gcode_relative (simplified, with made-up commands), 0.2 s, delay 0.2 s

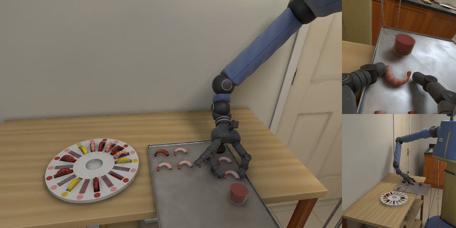R 402 -234 27, -43 80 -42, 83 53 17, 94, tips 0 -36 175, 15 124 157, -15 37 178. Base. Camera 343 381 567, 37 -79 -49, -89 -45 3

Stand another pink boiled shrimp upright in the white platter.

G91 G1 X0.0 Y0.0 Z0.0 A0.0 B0.0 C0.0 S92.3
M100 (thumb) 0.0 1.0 -0.6
